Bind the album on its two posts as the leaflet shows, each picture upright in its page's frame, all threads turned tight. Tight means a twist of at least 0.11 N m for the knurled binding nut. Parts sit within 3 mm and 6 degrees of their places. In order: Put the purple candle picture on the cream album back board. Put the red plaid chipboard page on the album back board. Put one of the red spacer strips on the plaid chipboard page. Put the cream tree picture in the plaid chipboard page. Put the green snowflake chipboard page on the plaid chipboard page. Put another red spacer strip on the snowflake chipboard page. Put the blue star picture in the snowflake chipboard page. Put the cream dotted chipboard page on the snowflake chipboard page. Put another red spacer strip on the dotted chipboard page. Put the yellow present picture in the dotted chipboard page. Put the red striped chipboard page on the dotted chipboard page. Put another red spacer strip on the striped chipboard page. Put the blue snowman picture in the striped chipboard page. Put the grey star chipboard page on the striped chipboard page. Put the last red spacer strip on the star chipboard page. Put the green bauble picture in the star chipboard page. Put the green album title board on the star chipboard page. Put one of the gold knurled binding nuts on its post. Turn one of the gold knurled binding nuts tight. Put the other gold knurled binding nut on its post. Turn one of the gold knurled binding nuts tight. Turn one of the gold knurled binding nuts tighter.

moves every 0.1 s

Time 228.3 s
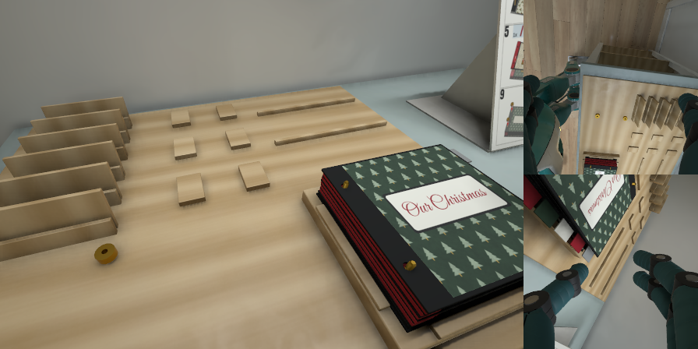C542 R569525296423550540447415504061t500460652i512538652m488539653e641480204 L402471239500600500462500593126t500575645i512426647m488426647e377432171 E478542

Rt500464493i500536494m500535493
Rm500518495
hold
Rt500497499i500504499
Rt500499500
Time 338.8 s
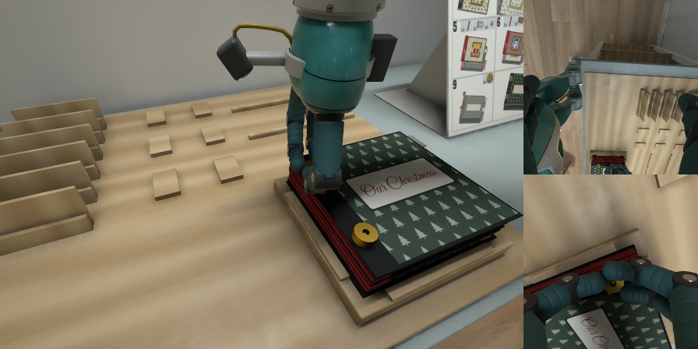C542 R513544300499600500498500600005t500487630i512502629m488515631e588493305 L405473238500600500461500592126t500575645i512426647m488426647e381434170 E478542

R503501501500508499500
R503501501500508500500
R503501500500509500500
R503501500500509500500
R503501500499509499500
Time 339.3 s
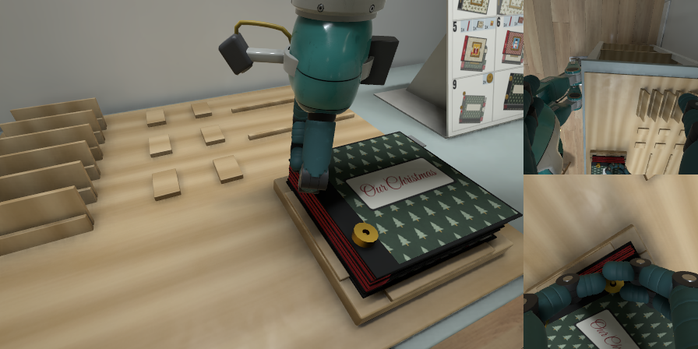C542 R513544300499600501514500599004t500487630i512502629m488515631e588495305 L405473238500600500461500592126t500575645i512426647m488426647e381434170 E478542

R503501500499509499500
R503501500500509500500t500514490i500500501m500483489
R503501500500509500500
R503501500500509499500
R503501500500509499500
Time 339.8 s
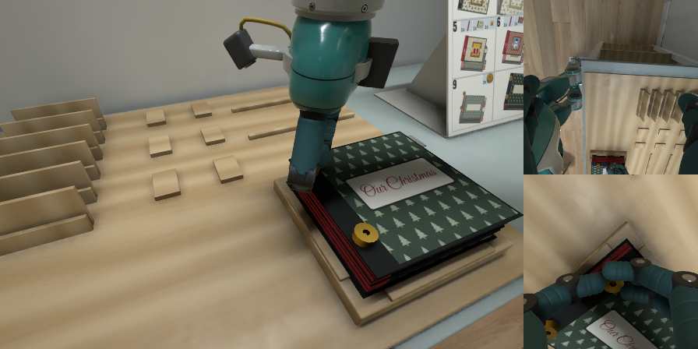C542 R513544300500600500530500595004t500487629i512502629m488515631e587496304 L405473238500600500461500592126t500575645i512426647m488426647e381434170 E478542

R503501500499509500500
R501500500500499500500
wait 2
R501500500i500500501m500482488
hold
Rt500512492m500484490
Rt500505497m500493496
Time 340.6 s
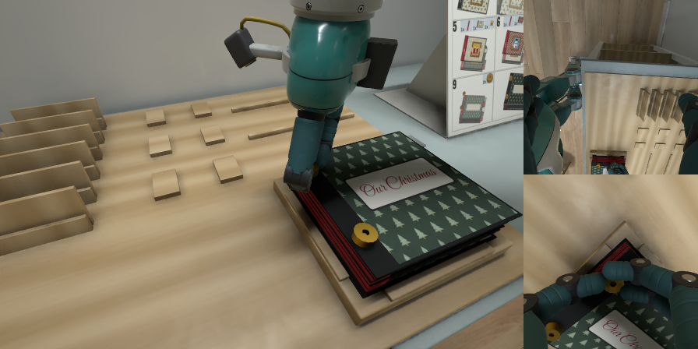C542 R513544300500600501533499594004t500487629i512502629m488515631e587496304 L405473238500600500461500592126t500575645i512426647m488426647e381434170 E478542

R501500500499498500500t500499500i500501500m500501500
R501500500499496500500t500498500i500502500m500502500
R501501500500493500500t500497500i500504500m500504500
R501501500500486500500t500496500i500505500m500504500
R501500500500478500500t500494500i500516501m500505500
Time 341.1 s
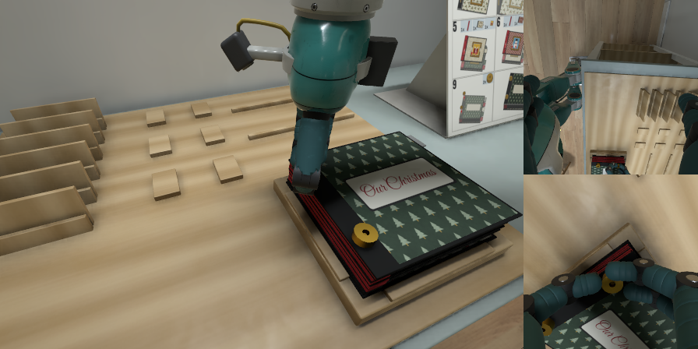C542 R513544300500600500518500598012t500483630i512505629m488519631e587495304 L405473238500600500461500592126t500575645i512426647m488426647e381434170 E478542

R501500499500464500500t500497500i500517502m500501500
R501501499500450500500i500516501m500498499
R500501500500444500500t500501500i500505501
R500500500500444500500i500499501
R500500500500461500500i500497500
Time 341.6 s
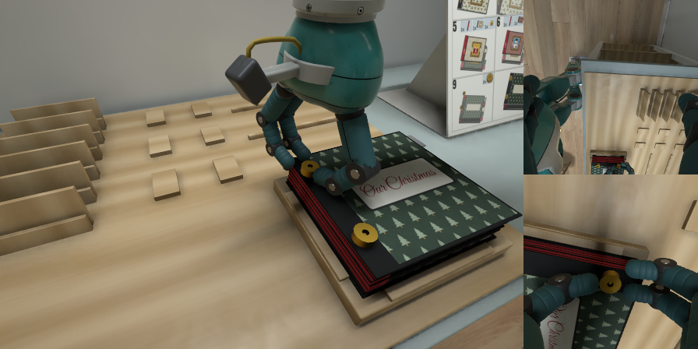C542 R513545300500600500433500574021t500481630i512519631m488518631e588490306 L405473238500600500461500592126t500575645i512426647m488426647e381434170 E478542

R500500500500484500500m500499500
hold
Ri500499500
Rt500502500i500498500m500498500
R501500500t500505500i500495500m500495500
R502500499t500502500i500495500
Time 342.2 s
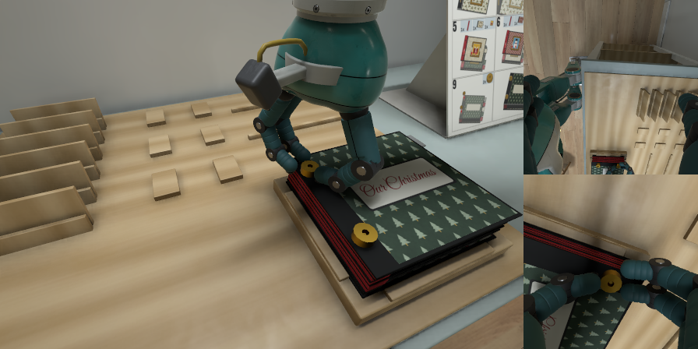C542 R514545300500600500428500570015t500483630i512515630m488515631e588490306 L405473238500600500461500592126t500575645i512426647m488426647e381434170 E478542

R502500500t500499499i500495500m500495500
R501500500500501500500i500495500m500499500
R500501500t500498500i500495500
R500501500500501500500t500504498i500498498m500497498
R500500500500502500500t500510495i500495496m500492496
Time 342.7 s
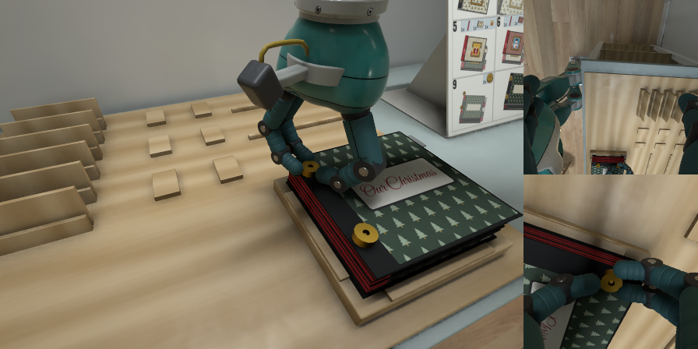C542 R514545300500600500430500571011t500484629i512510630m488513630e589490306 L405473238500600500461500592126t500575645i512426647m488426647e381434170 E478542

R501500500500502500500t500512494i500493495m500490495
R500499500500504500500t500508496i500494497m500492496
R500499500500507500500t500509496i500492496m500491496
R500500500500512500500
R500500500500516500500t500508496i500493496
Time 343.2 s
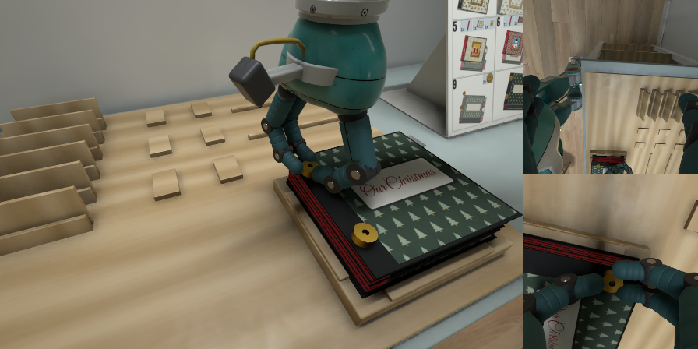C542 R514545300500600500441500580008t500486628i512510630m488512630e589490306 L405473238500600500461500592126t500575645i512426647m488426647e381434170 E478542

R500500500500517500500
R501500500500517500500
R501499500500518500500t500509496i500494497m500489495
R501499501500518500500t500510495i500493496
R501500501500517500500t500511494i500492496m500487494
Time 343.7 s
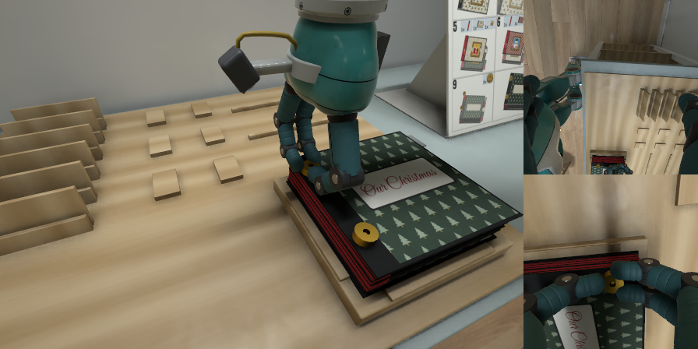C542 R514545300500600500470500595006t500487628i512508629m488512631e588493305 L405473238500600500461500592126t500575645i512426647m488426647e381434170 E478542

R501500501500517500500t500512493i500492495m500486492
R501500501500512500500
hold
hold
R500500500
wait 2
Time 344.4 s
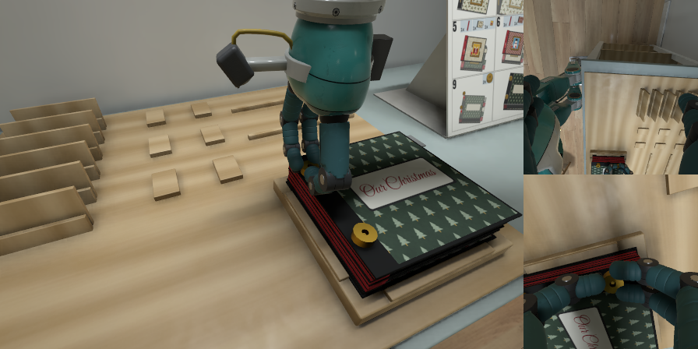C542 R513545300500600500482500598006t500487629i512507629m488512631e588494305 L405473238500600500461500592126t500575645i512426647m488426647e381434170 E478542

hold
Rt500511493i500493496
Rt500506497i500497498m500493497
Rt500499500i500501500m500499500
Rt500498500i500502500m500501500
Rt500497500i500503500m500502500
Rt500497500i500504500m500503500
Rt500493501i500511500m500507499
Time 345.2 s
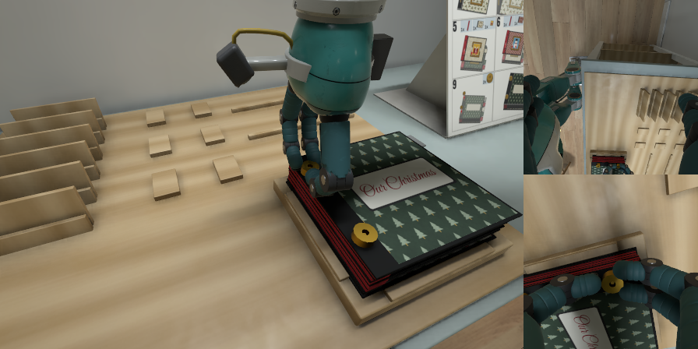C542 R513545300500600500483500598014t500482629i512511630m488515631e588494305 L405473238500600500461500592126t500575645i512426647m488426647e381434170 E478542

Rt500495500i500512500m500508499
Rt500497500i500508500m500505499
Ri500503501m500501500
Ri500500501
hold
R501499500
R501493500500495500500
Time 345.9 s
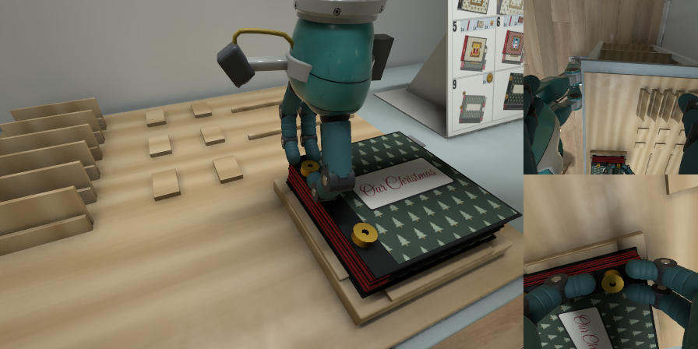C542 R513545300500600500483500599025t500478629i512520631m488520630e588494305 L405473238500600500461500592126t500575645i512426647m488426647e381434170 E478542

R501485500500487500500
R500481500500478500500
R501480498500471499500
R502485496500465499500
R502492494500459500500
